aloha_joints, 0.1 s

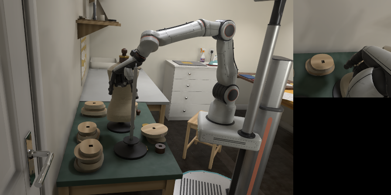R joints -34 10 96 -44 63 49, 597 289 269, -7 11 -99, 94 -31 -10, 94, tips 21 -12 176, 21 145 177, 9 62 106, -14 57 94, -31 55 84. Torso joints 445. Base. Camera 289 1287 608, 17 -93 -32, -98 -21 8
[-0.588, 0.180, 1.672, -0.771, 1.097, 0.858, 0.69, 0.021, -0.012, 0.176, 0.021, 0.145, 0.177, 0.009, 0.062, 0.106, -0.014, 0.057, 0.094, -0.031, 0.055, 0.084, 0.445, 0.000, 0.000, 0.000]

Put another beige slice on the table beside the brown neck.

[-0.548, 0.300, 1.567, -0.707, 1.004, 0.754, 0.70, 0.021, -0.012, 0.176, 0.021, 0.146, 0.178, 0.009, 0.062, 0.105, -0.014, 0.057, 0.094, -0.030, 0.056, 0.084, 0.445, 0.000, 0.000, 0.000]
